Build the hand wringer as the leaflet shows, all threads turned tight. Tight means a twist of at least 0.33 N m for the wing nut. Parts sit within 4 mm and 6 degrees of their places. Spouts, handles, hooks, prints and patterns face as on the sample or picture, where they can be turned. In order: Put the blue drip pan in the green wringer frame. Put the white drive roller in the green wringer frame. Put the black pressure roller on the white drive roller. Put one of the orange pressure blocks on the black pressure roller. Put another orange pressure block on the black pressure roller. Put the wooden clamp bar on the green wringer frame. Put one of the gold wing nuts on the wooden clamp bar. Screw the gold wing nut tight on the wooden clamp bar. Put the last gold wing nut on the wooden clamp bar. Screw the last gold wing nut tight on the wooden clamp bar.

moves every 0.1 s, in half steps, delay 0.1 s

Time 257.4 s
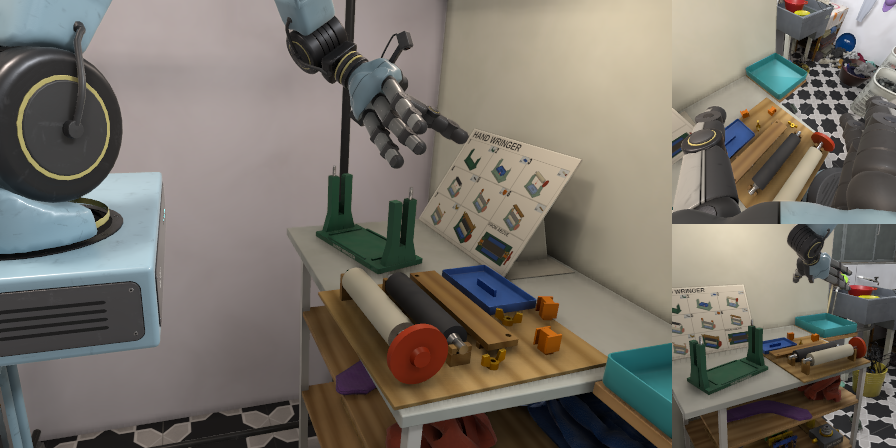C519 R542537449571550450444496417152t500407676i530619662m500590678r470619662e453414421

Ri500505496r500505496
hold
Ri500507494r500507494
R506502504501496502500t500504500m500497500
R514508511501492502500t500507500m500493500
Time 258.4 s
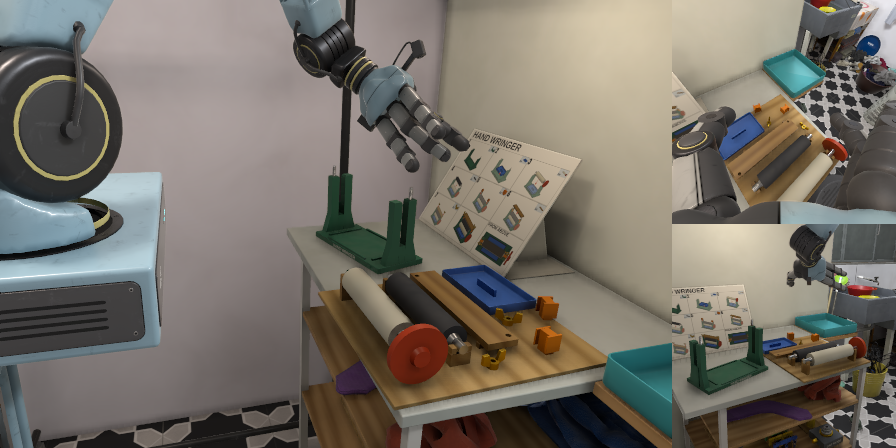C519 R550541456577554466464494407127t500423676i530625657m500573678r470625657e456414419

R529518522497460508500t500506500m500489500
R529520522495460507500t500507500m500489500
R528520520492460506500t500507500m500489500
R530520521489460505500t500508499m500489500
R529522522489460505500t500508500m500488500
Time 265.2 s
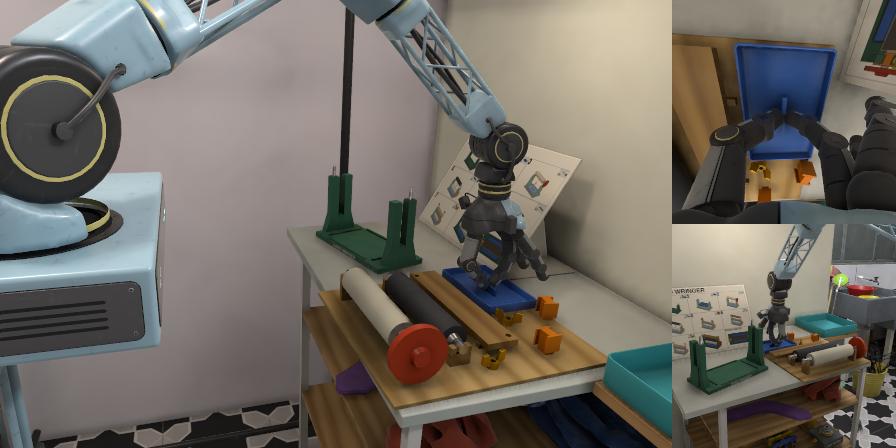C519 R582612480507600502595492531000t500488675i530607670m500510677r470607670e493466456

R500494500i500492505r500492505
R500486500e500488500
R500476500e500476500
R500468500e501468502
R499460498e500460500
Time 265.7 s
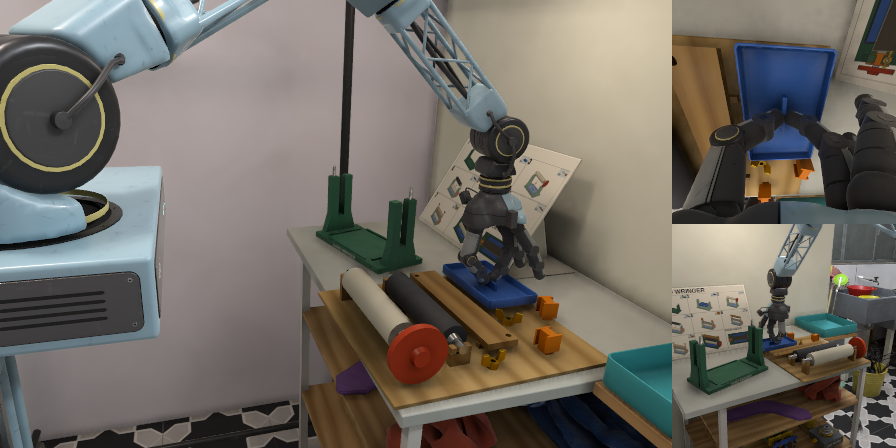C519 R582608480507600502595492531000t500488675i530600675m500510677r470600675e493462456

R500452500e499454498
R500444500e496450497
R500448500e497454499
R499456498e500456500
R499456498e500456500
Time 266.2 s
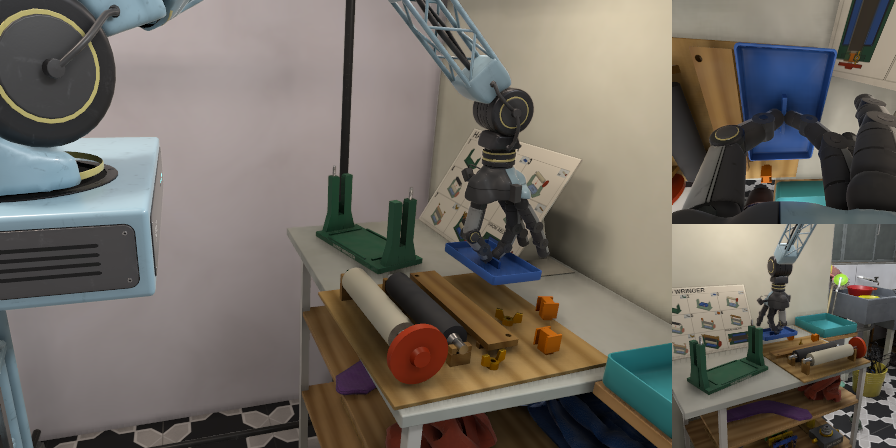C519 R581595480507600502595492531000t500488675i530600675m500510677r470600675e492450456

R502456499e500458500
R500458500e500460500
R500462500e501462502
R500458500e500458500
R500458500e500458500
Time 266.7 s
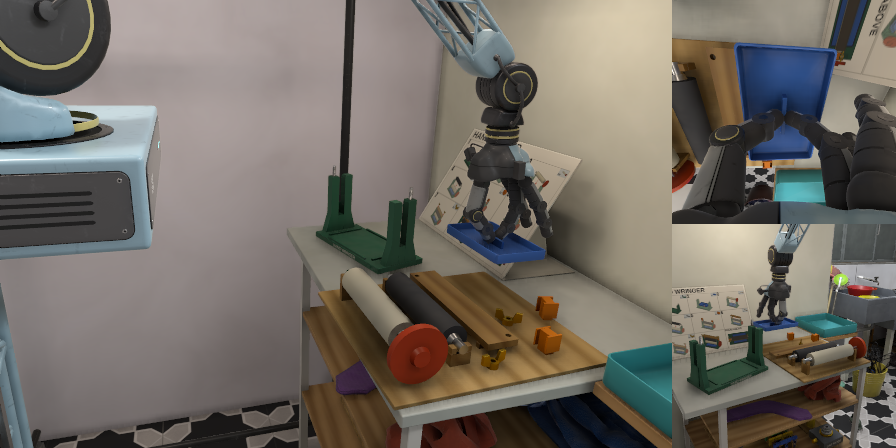C519 R582585480507600502595492531000t500488675i530600675m500510677r470600675e492440456

R499458498e500458500
R499456498e500456500
R500456500e500456500
R500454500e500456500
R500458500e500458500
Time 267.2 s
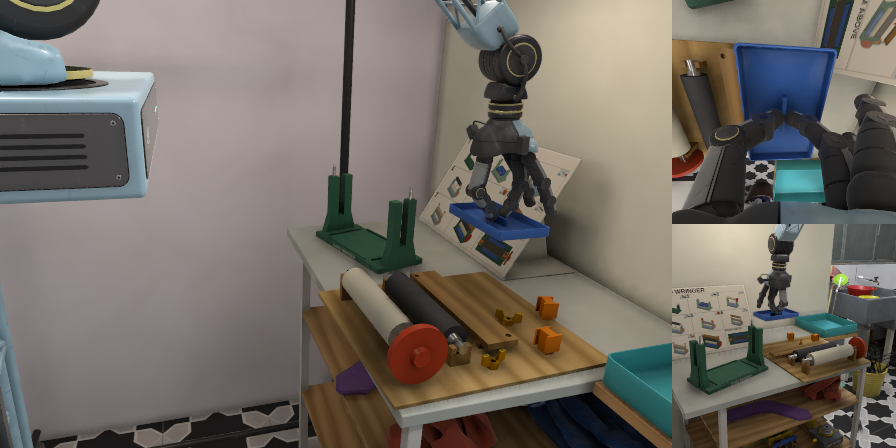C519 R581573480507600502595492531000t500488675i530600675m500510677r470600675e492428456

R500456500e500456500
R500454500e500456500
R502454499e500454500
R499454498e500454500
R499456498e500454500
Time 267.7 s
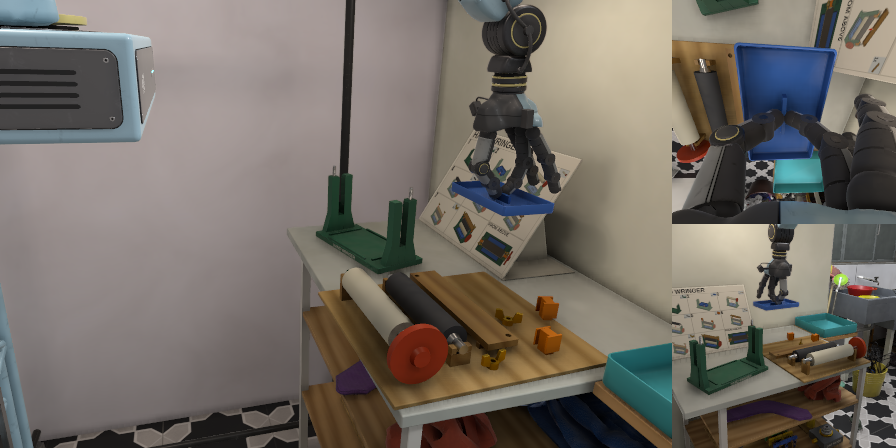C519 R582562480507600502595492531000t500488675i530600675m500510677r470600675e492417456

R500454500e500456500
R500454500e500456500
R500454500e500456500
R499456498e500456500
R500460500e501460502
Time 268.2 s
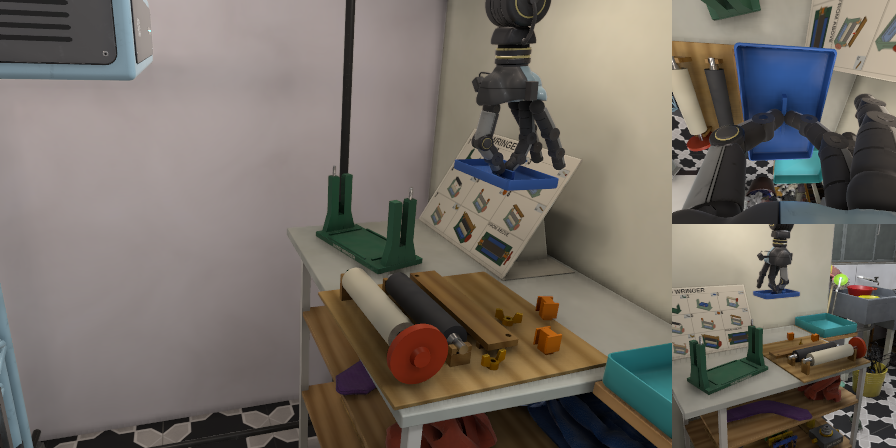C519 R581550480507600502595492531000t500488675i530600675m500510677r470600675e492405456

R500466500e504462503
R500474500e504470503
R499482498e503480501
Re500492500
hold
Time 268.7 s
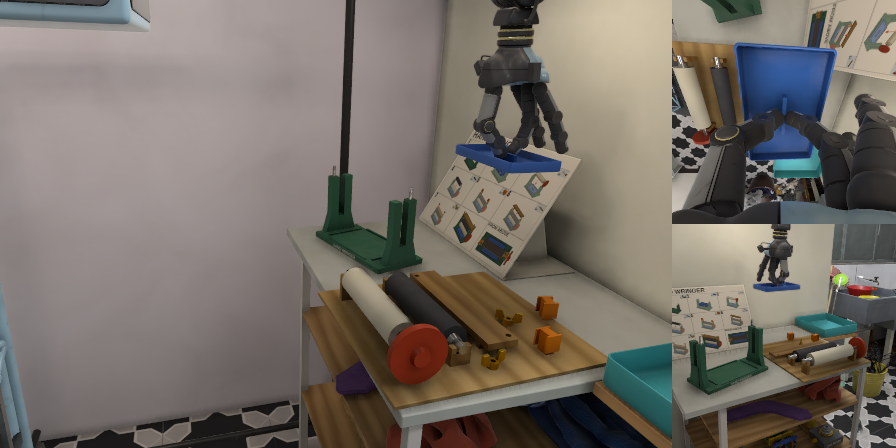C519 R581545480507600502595492531000t500488675i530600675m500510677r470600675e493399456

hold
R489496510
R476498523
R454498547500498500500
R434500566500494500500
R420502577500494500500e440498536
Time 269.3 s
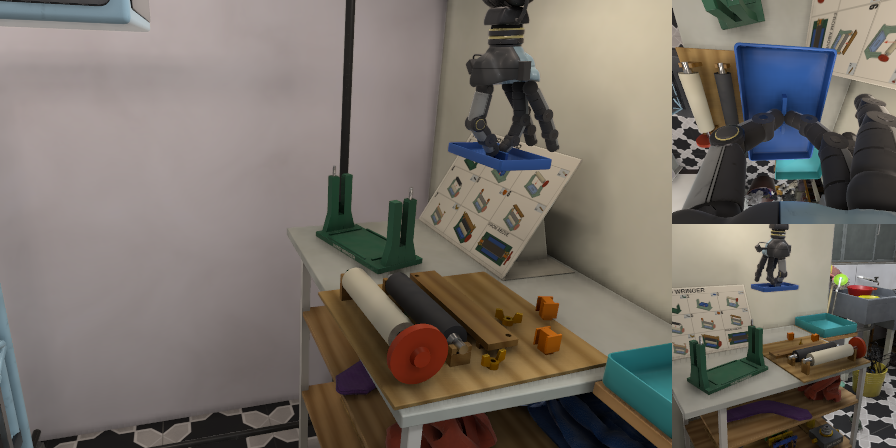C519 R575545487507600503594492532000t500488675i530600675m500510677r470600675e487398460

R416504579500494500500e436502538
R416504582500492500500e437504535
R418504583500492500500e441506534
R418506583500494500500e443508533
R417510581500494500500e444512532
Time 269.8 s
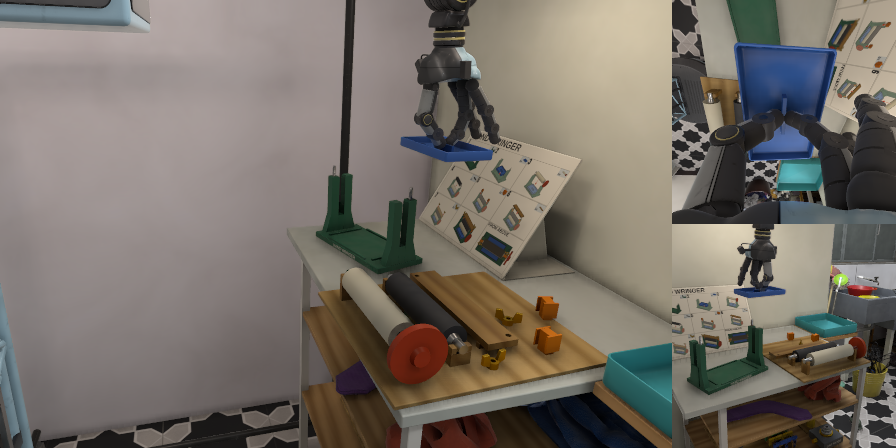C519 R554546508507600503592492538000t500488675i530600675m500510677r470600675e471399469

R420516577501492502500e445516529
R425520575503492501500
R434534569502494499500
R438554560500494500500
R448576553500494500500
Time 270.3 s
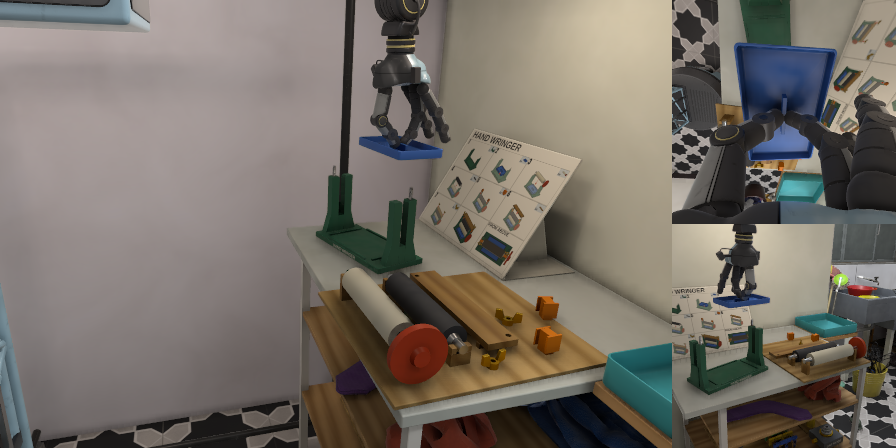C519 R534553527507600503590492543000t500488675i530600675m500510677r470600675e459407477

R456590546500492500500
R467604532502492499500
R476610523503492501500e507582523
R485614514503494501500
R493612508502494499500
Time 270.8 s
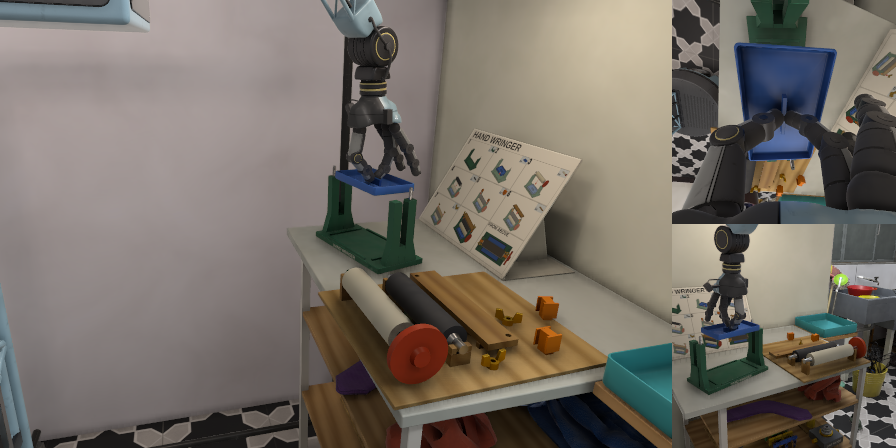C519 R525578537506600504587493549000t500488675i530600675m500510677r470600675e459428484

R496602502502494499500
R499584498
R501558497
R502536499
R500518500
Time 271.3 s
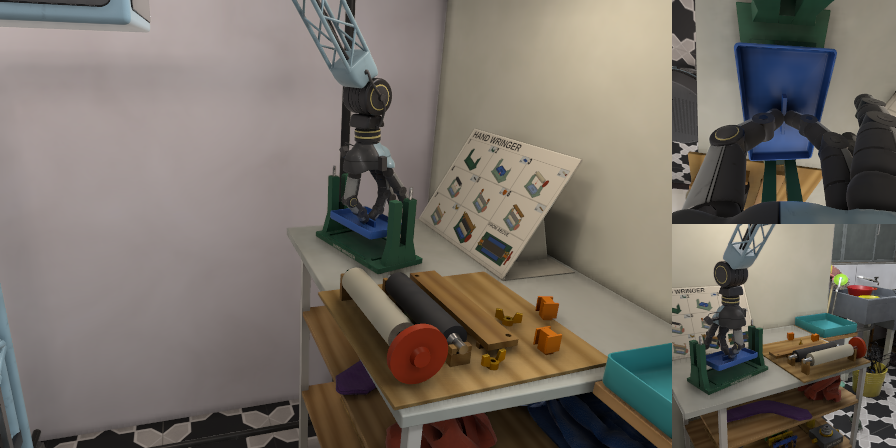C519 R524600538507600504585492552000t500488675i530600675m500510677r470600675e463444486

R501510497
R502504499
R502502499
R500500500500498500500
hold
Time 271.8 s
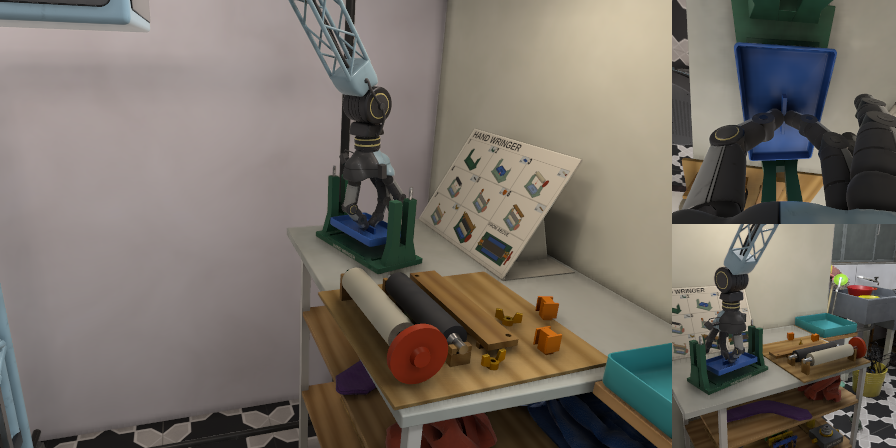C519 R524603538507600504585492552000t500488675i530600675m500510677r470600675e464445485

hold
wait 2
R500504500505500497500
R498510501509500496500
R498516501512500496500
R496520502512500496500
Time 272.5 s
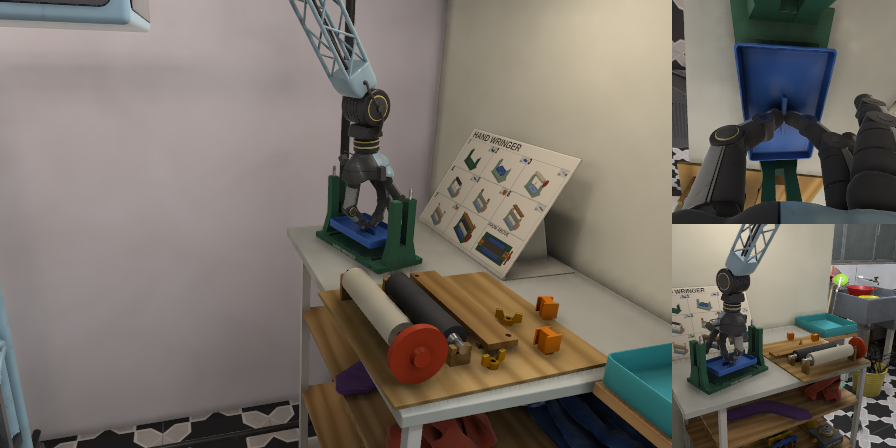C519 R524604539508599508585488552000t500488675i530600675m500510677r470600675e466444485

R498520501509500496500
R498518496
R500510491
R499504489498500501500
R500502491496500502500
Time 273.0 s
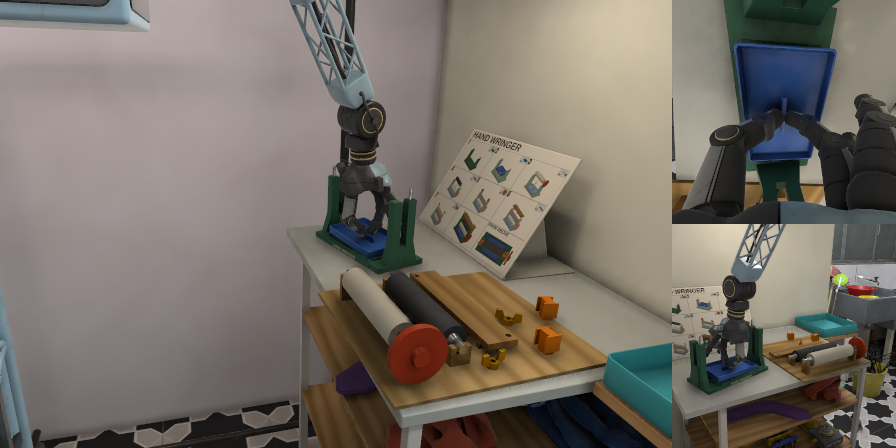C519 R524608538511599513584484551000t500488675i530600675m500510677r470600675e468445484

R499506498493500504500
R503508501490500503500
R504508503489500501500
R501504502492500502500
hold
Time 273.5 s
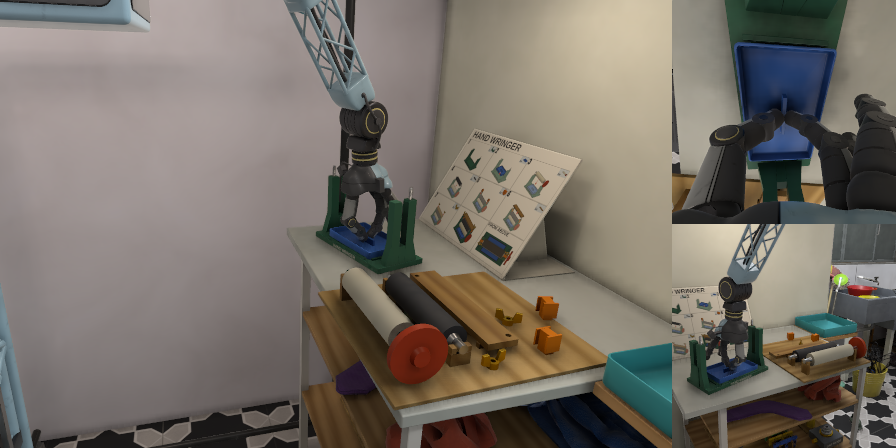C519 R524610538509599506585489552000t500488675i530600675m500510677r470600675e464451486

R502500499
hold
hold
Rt500522489m500466480
Rt500508497m500487495
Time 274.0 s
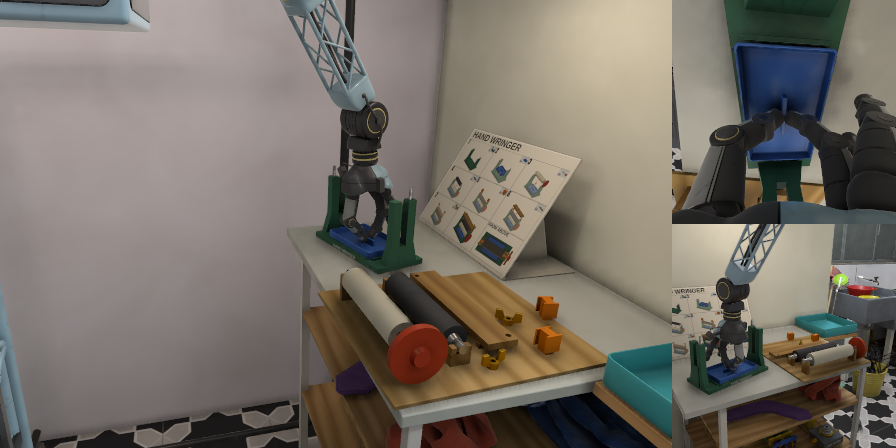C519 R524610538508600505585490552000t500487675i530600675m500511678r470600675e464451486

Rt500499500m500500501
Rm500501500
Rt500500499
Rt500500499m500500499
Rt500498499m500502499
Rt500494500i500508495m500506500r500508495
Rt500492501i500514491m500507500r500514491
Rt500495501i500515490r500515490
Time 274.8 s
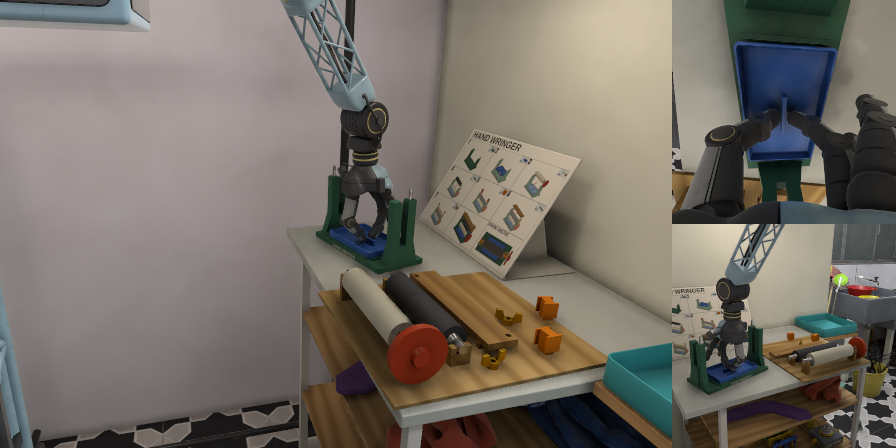C519 R524610538508600505585490552012t500481675i530606671m500517678r470606671e464451486

R500498500i500515489m500502500r500515489
R500486500t500498501i500512491r500512491e487494504
R496470497499500498500t500495501i500509493m500502501r500509493e484474504
R484448490500500496500t500493500m500506500e477442503
R469434477502500495500t500491500i500502498m500509500r500502498e463418503
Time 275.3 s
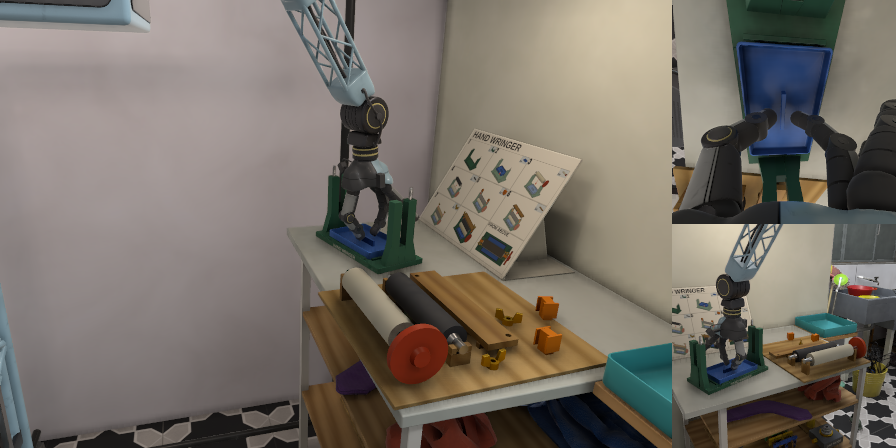C519 R523605537509599505585489552022t500476676i530624658m500521678r470624658e462446486

R457424459503502487500t500490500m500511500e447400502
R452426439502504481500t500489500m500512500e436392496
R457432421505504478500t500488500i500502498m500512500r500502498e437398491
R468440409505504475500t500488500i500503497m500511500r500503497e450408485
R482450400505504475500
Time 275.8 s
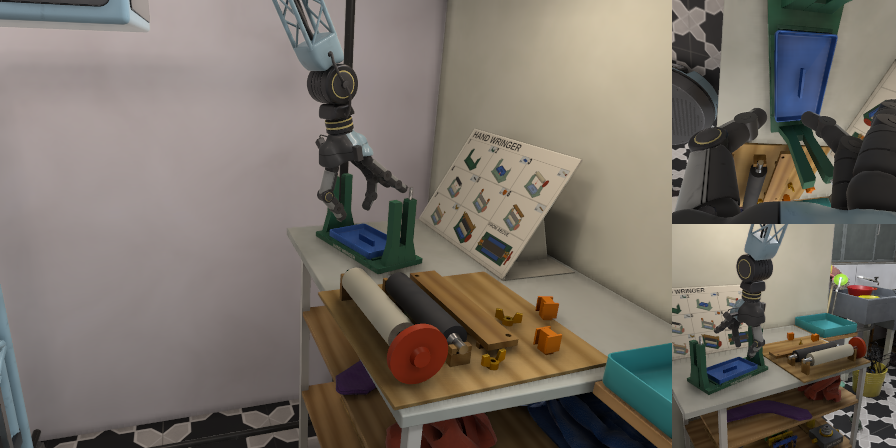C519 R513587521526596510583473549054t500461676i530622659m500538678r470622659e449419484

R489460396505504475500
R500470391505504475500
R503476389505504475500
R508482389507506474500
R509490388507506474500
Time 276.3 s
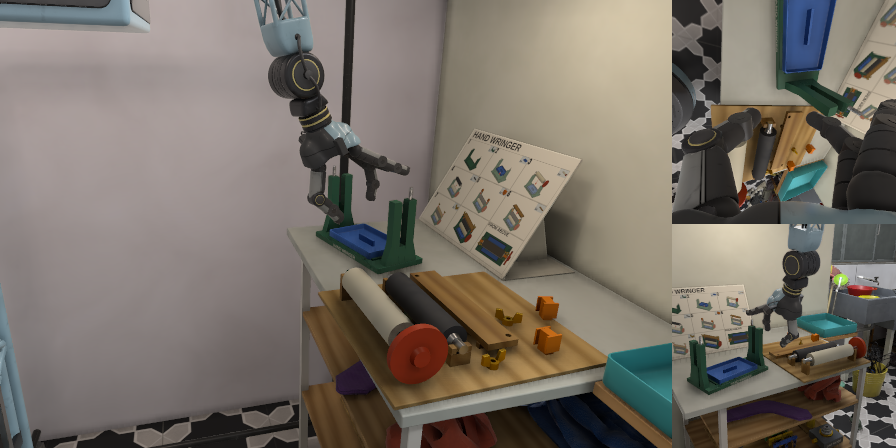C519 R513578494547587514576452543062t500456676i530622659m500541678r470622659e455405477

R509498388508506476500
R507504387508506476500
R507514387509506478500
R503522389512506479500
R503530389513506480500
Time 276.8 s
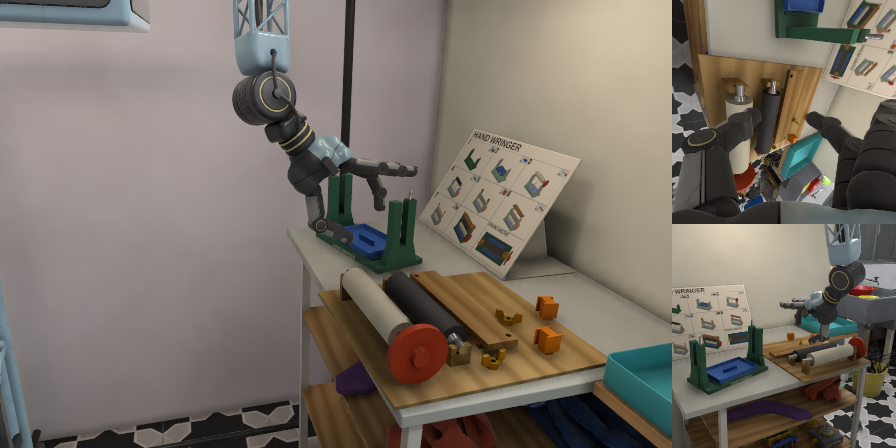C519 R515579465565574519566434535062t500456676i530622659m500542678r470622659e463416479

R501536390512506483500
R498544392514508493500
R496546397514508502500e563606496
R498544414510506506500
R498536432504502507500
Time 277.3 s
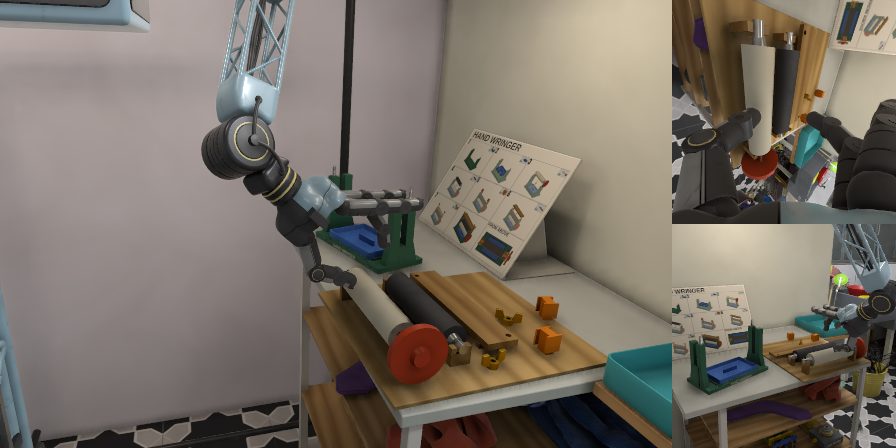C519 R515589439569569522565427523062t500456676i530622659m500542678r470622659e476441480

R497526457
R497516472502500504500
R499508485
R502504490
R502504495
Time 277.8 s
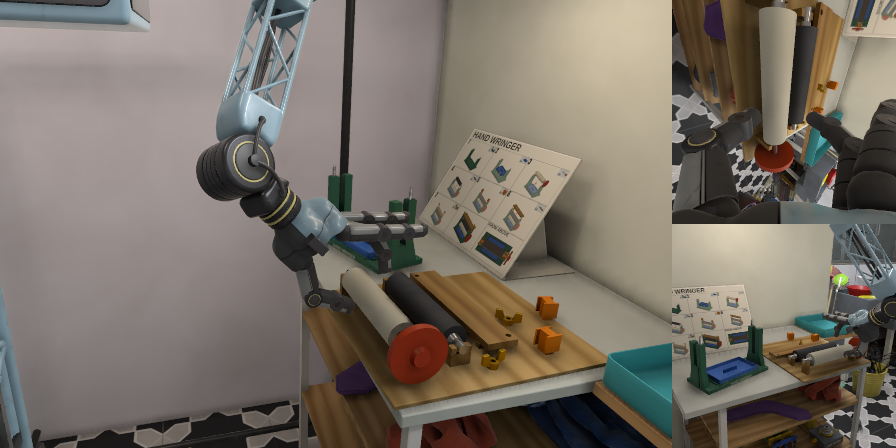C519 R514593432567570523567429522062t500456676i530622659m500542678r470622659e482448478

hold
hold
hold
R504510503
R509524505498502501500
R517538507
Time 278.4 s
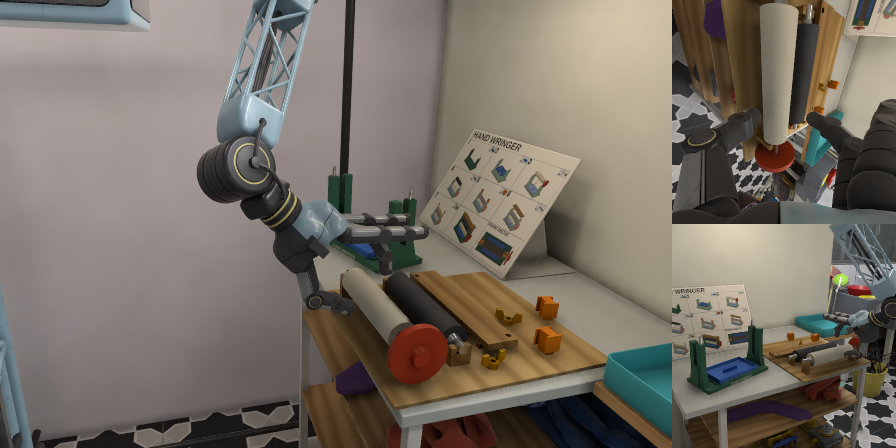C519 R515595432567570523567429522062t500456676i530622659m500542678r470622659e482450478

R523544506
R526542507e510532497
R523532506e506524499
R517518507
R508510503
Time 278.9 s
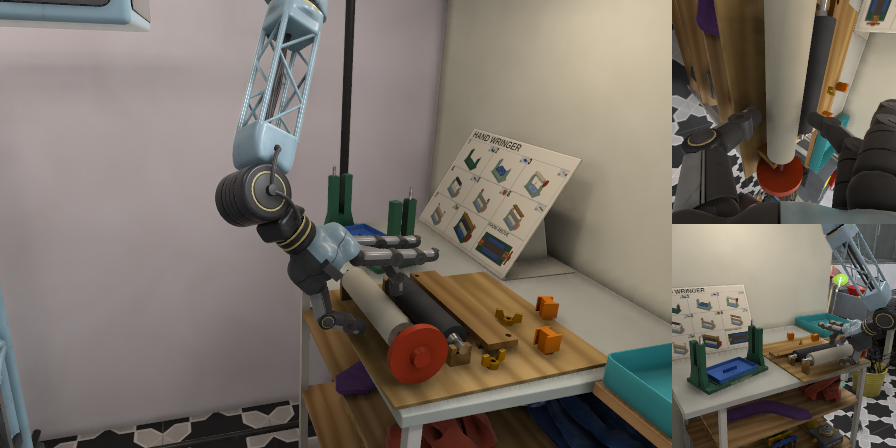C519 R520605434568570522567429522062t500456676i530622659m500542678r470622659e485457477

R503504501
hold
Rt500502500i500503497m500498500r500503497
Rt500505500m500495500
hold
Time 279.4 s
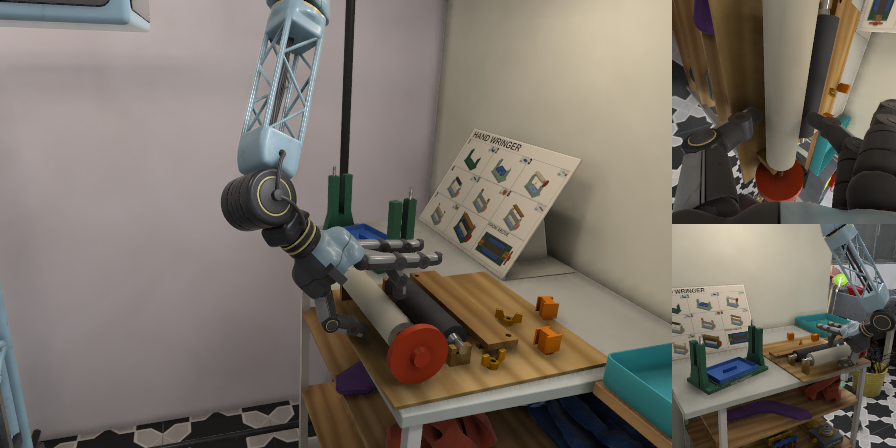C519 R521605434567571522567429522059t500457676i530622660m500540678r470622660e485457477

Rt500505500i500503497m500495500r500503497
Rt500505500m500495500
Rt500505500m500495500
Rt500505500m500495500
Rt500501500m500499500
Rt500512497i500502498m500482495r500502498
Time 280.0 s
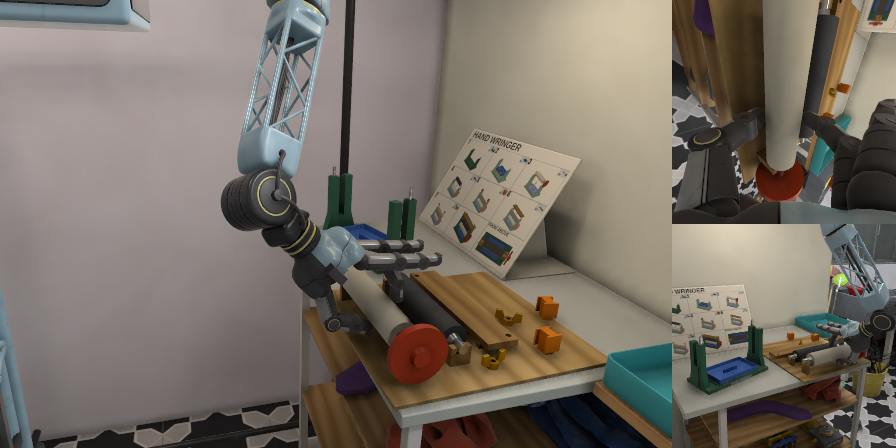C519 R521605434567571522567429522045t500464676i530620661m500532678r470620661e485457477

Rt500524492i500499501m500464486r500499501
Rt500533487i500495504m500453477r500495504
Ri500493505m500454478r500493505
Rt500533487i500492506m500453478r500492506
Rt500533488i500492505r500492505
Ri500492505r500492505
Ri500493504r500493504
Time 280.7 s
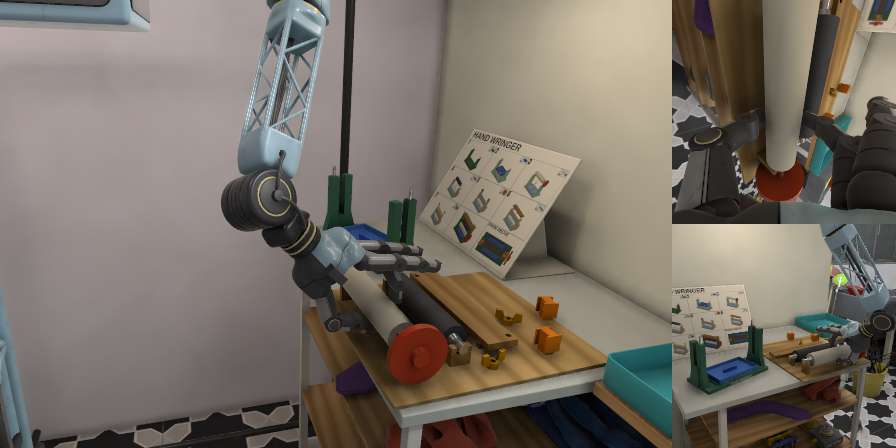C519 R521606434567571522567429522043t500465675i530609669m500531677r470609669e485457477

Ri500493504r500493504
Ri500493504r500493504
R499496498
Ri500496502r500496502
hold
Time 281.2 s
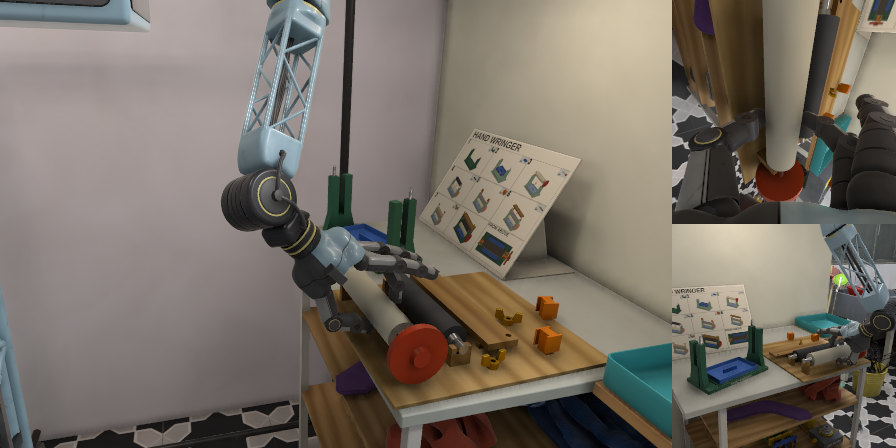C519 R521606434567571522567429522043t500465675i530599675m500531677r470599675e485457477

hold
R500484500i500498501r500498501
R500466500
R500442500
R498422501500498500500
R499406512500496500500e486398498
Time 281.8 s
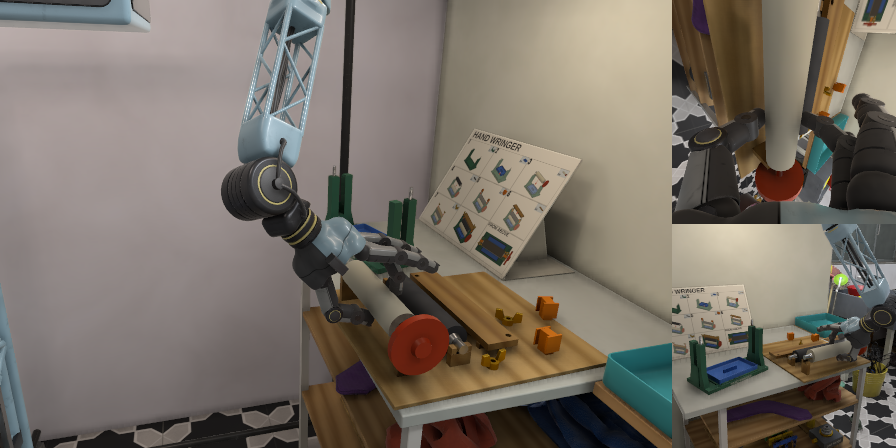C519 R521598434567571522567429522043t500465676i530597676m500531677r470597676e485447477

R500398527501496502500e475380495
R501404547501494502500
R502414562500494500500
R502426577500494500500
R504434589498494501500
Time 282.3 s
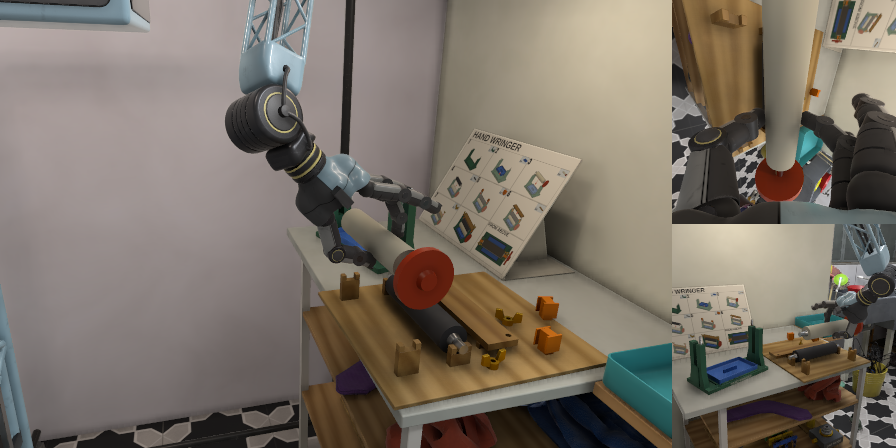C519 R521575445565572525567430525043t500465676i530597676m500531677r470597676e477417474

R504446598498492501500
R504456603499492503500e445430489
R503464606501492502500
R505466609501494502500
R503474610499494503500
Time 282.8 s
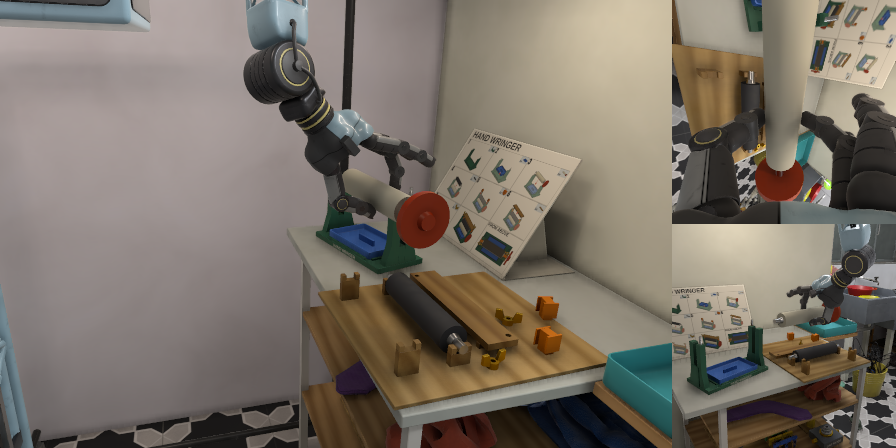C519 R523564471562573529566432530043t500465676i530597676m500531677r470597676e464399472

R503480610499492503500
R503486610498492501500
R503492610500492500500
R503500610501494502500e466516517
R505508609499494503500e468526520
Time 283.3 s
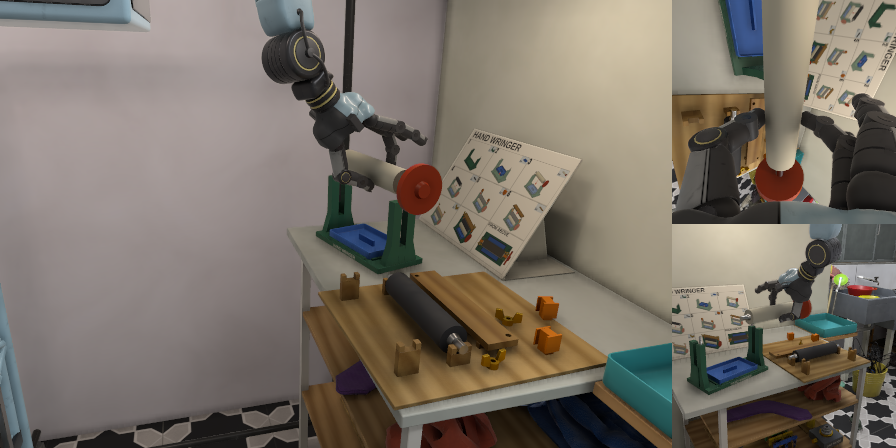C519 R524561500559575531566433535043t500465676i530597676m500531677r470597676e454398474

R505514609499492503500e471534523
R502520604499492503500
R501520589
R502518568500496500500
R500512545
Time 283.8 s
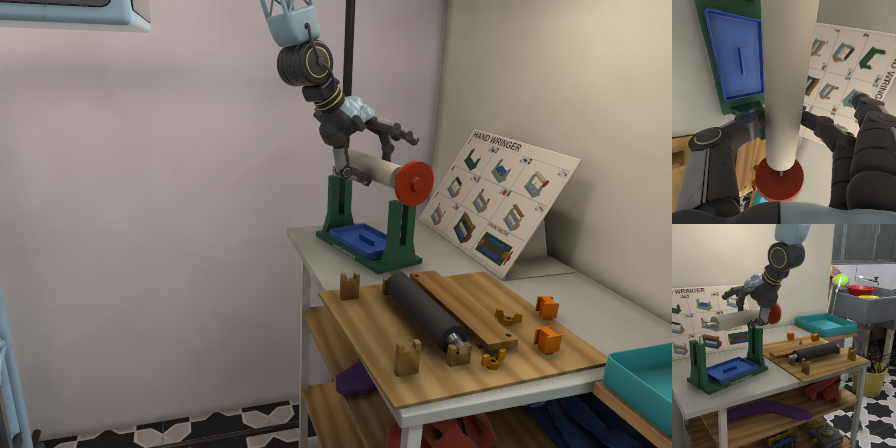C519 R525567527555577533566436539043t500465676i530597676m500531677r470597676e447408480

R501506524
R502502513
R501500506
hold
R498496501
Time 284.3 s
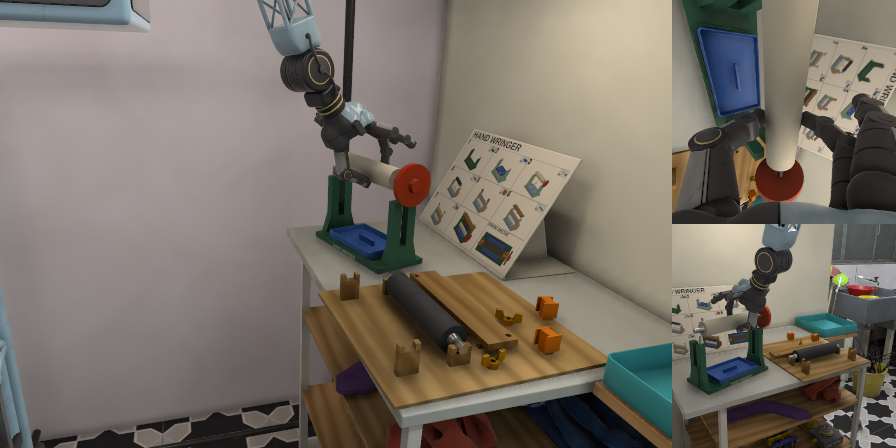C519 R526569533555576533565436540043t500465676i530597676m500531677r470597676e445412482

hold
hold
hold
R498506496504500503500
R499518498507500505500
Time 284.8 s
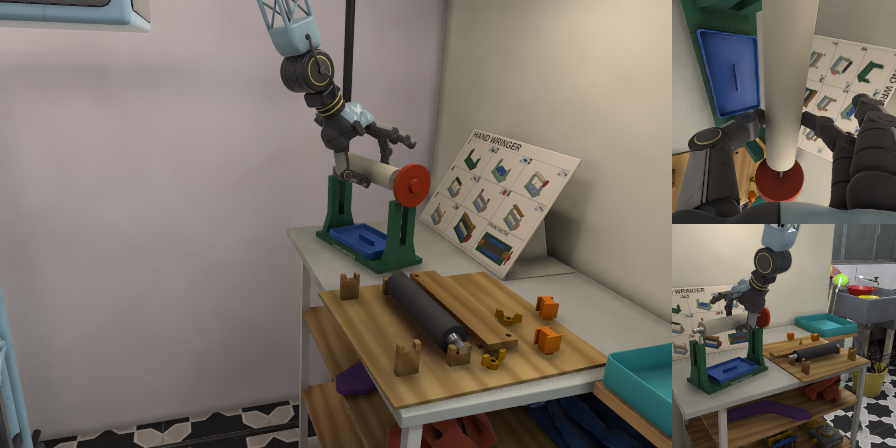C519 R525570533555576534566436539043t500465676i530597676m500531677r470597676e447412482

R503528496509500505500
R504532498506500504500
R500532496504500503500
R500526496
R500522496
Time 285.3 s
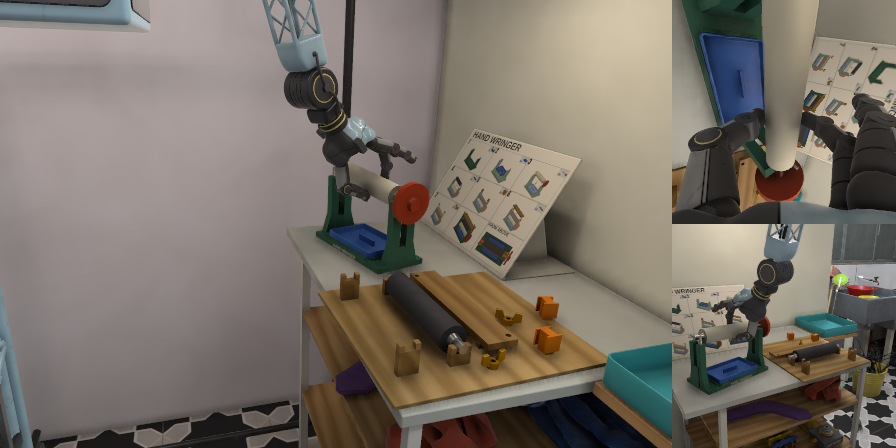C519 R526578533553576537567436536043t500465676i530597676m500531677r470597676e456417482

R500526496499500498500
R498538496494500496500
R498552501490500494500
R497566499
R497568499
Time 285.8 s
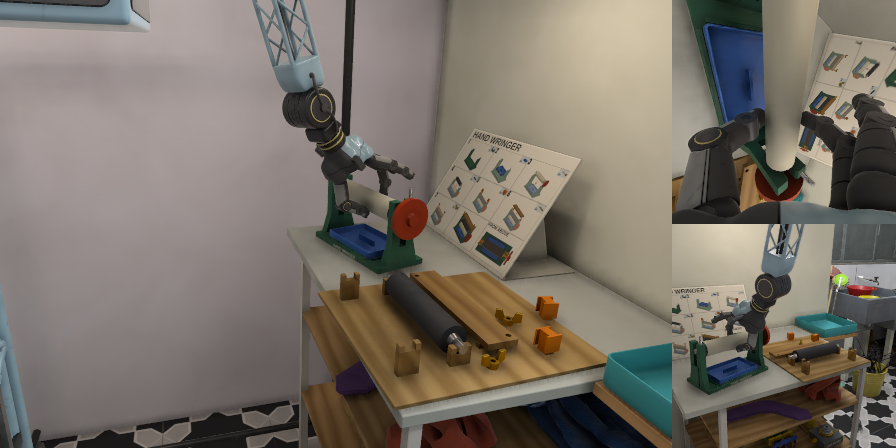C519 R526591533555577534565436540043t500465676i530597676m500531677r470597676e451430486

R498554496
R499538498
R499524498
R499518498
R499508498
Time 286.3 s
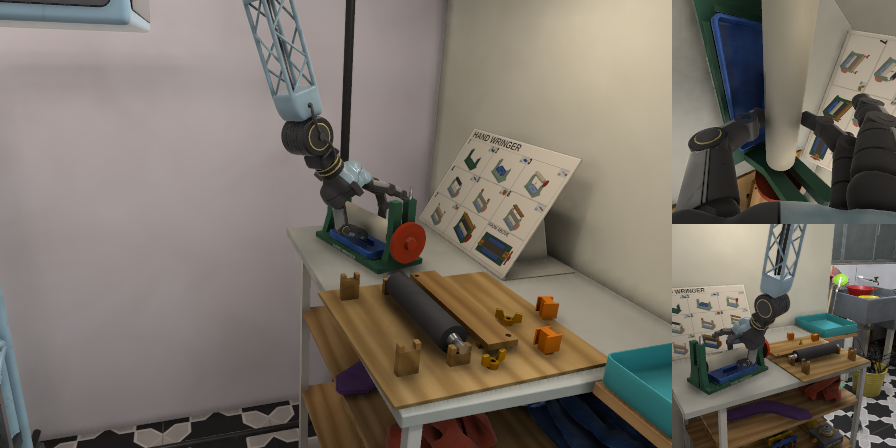C519 R526602533555576534566436539043t500465676i530597676m500531677r470597676e453441488

R497502499
R497498499
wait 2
R500500500t500526491i500499500m500464486r500499500
Rt500509498m500487497
R499498498t500499500i500501500m500500501r500501500
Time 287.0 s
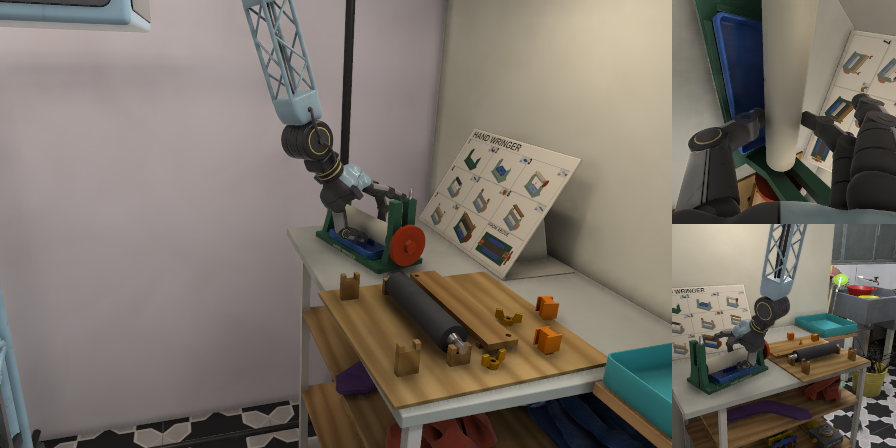C519 R526603533555576534565435540043t500465676i530596676m500531677r470596676e453442488

Ri500501500m500500499r500501500
Rt500499500m500500499
Rm500500499
Rt500498500m500502500
Rt500495500i500509495m500506500r500509495
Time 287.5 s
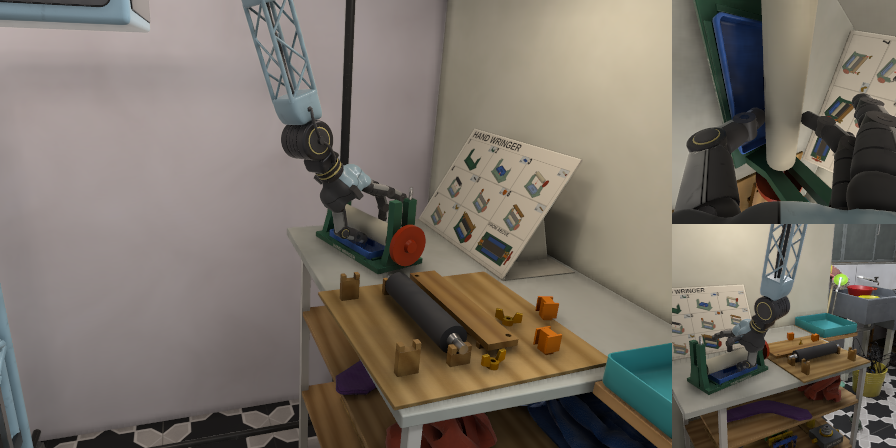C519 R526603533555576534565435539048t500462676i530597676m500534678r470597676e453442488

Rt500494500i500515491m500507500r500515491
Rt500497500i500520487m500504500r500520487
R499498498i500515489r500515489
R493490495i500513490r500513490
R483476488t500498500m500502500
